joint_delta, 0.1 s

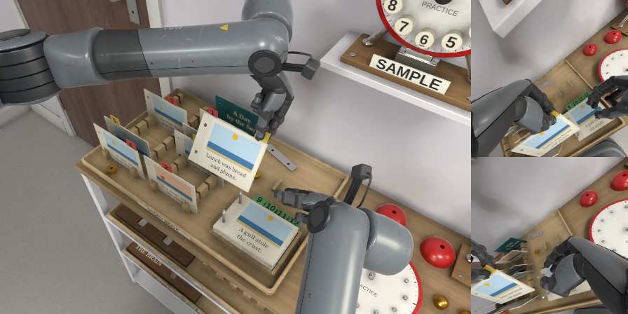R joints 25 45 -16 98 81 -69 79, 613 -157 172, -14 94 -32, 71 -14 -69, 18, tips 17 29 123, 25 64 124, 6 64 124, -13 41 66. L joints 86 12 -58 51 69 -95 59, 650 -63 248, -48 -5 -88, -87 -10 48, 0, tips 16 -40 123, 24 -53 124, 6 -53 124, -14 -42 57. Torso joints 637. Base. Camera 252 -340 727, 50 43 -75, 67 -74 2

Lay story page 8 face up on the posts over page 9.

R480467513510504557442501t500500500i500500500m500500500r500500500 L501498500498499501501500t505470485i499517492m500514492r500501500 B500500500
